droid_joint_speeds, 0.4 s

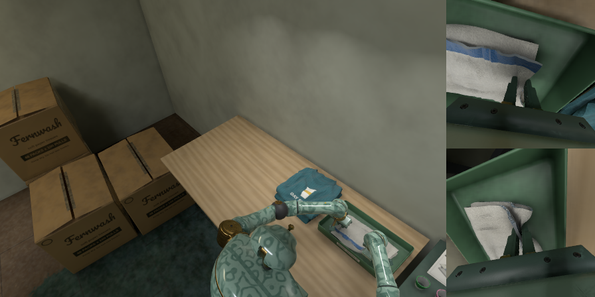R joints 76 23 -68 74 86 -102 -13, 635 -150 41, 25 0 -97, -97 0 -25, 8. L joints 80 4 -70 51 80 -91 71, 670 50 33, 28 -5 -96, 1 100 -5, 15. Torso joints 267. Base. Camera -177 -338 1428, 36 65 -67, 80 -58 -14

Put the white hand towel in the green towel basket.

[-0.01, 0.00, 0.00, 0.00, 0.03, -0.02, 0.00, 0.94, 0.00, 0.00, 0.00, 0.00, 0.00, 0.00, 0.00, 0.91, 0.000, 0.000, 0.000, 0.000]
